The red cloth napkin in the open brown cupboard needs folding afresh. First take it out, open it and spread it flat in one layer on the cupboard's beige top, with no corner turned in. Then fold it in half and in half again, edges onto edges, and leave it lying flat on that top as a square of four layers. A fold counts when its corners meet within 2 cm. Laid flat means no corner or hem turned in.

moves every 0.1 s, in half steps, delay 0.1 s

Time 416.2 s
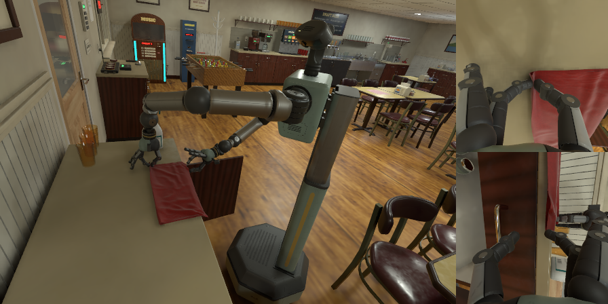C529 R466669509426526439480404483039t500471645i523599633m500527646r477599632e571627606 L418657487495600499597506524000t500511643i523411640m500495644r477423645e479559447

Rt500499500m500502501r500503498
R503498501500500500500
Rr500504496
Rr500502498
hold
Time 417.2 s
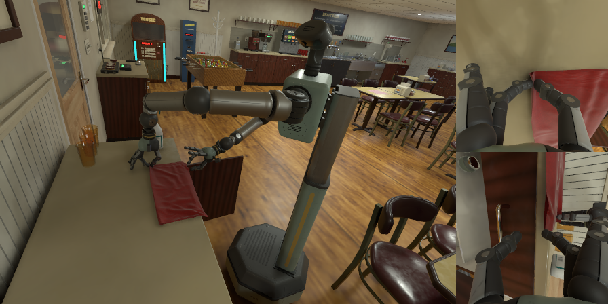C529 R467667508424535445471406480032t500474645i523598633m500523647r477602629e570626607 L418657486495600499597506524000t500511643i523411640m500495644r477423645e479559447

R498468481515522474500t500508498i500503497m500489497r500498502
R498466481516524473500t500502500i500504496m500498500r500501500 L502498499
R499470483515524474500t500502500m500497500 L500498500
R498474486514520476500t500509498i500502498m500488496r500498502e465496448 L500496500
R490484487511514484500t500501501i500507494m500502501r500500499 L500496500
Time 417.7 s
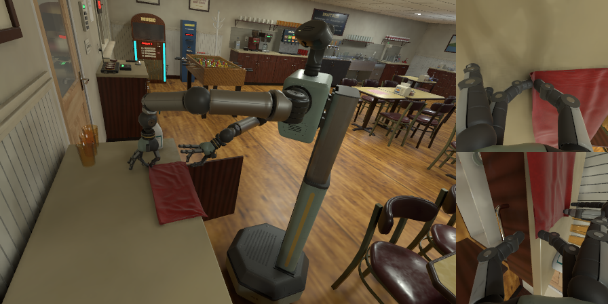C529 R466660504426559466446419477022t500478644i523598633m500518646r477602630e563626598 L417657486495600499597505524000t500511643i523411640m500495644r477423645e479559448

R480494489505508491500r500501499
R477504488i500506494
R476506491i500502498r500504496 L503498501
R485504496r500503497
Rt500499500
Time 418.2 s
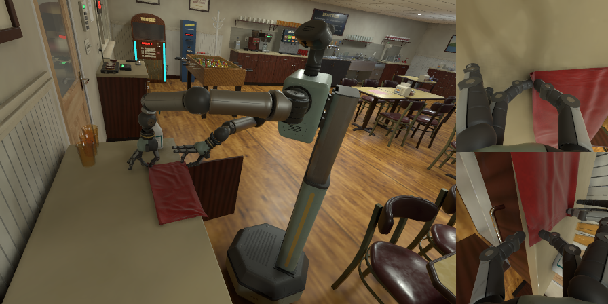C529 R460660501429564472440423477022t500479645i523603629m500519647r477601631e557624589 L417657486495600499597505524000t500511643i523411640m500495644r477423645e479559448

Rr500502498
hold
Rr500504497
hold
Rr500503497
Rr500501499
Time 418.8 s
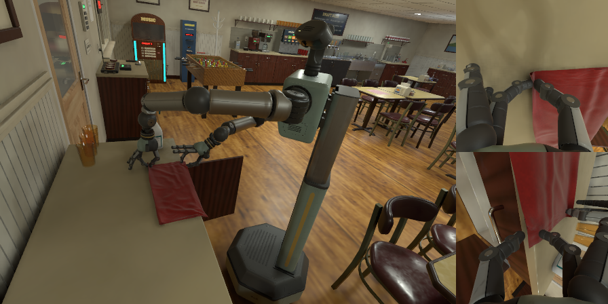C529 R460660501428564472440423477023t500479645i523603629m500519647r477603629e557624588 L417657486495600499597505524000t500511643i523411640m500495644r477423645e479559448

hold
L505496502
hold
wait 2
R500500504502500499500
R497502508
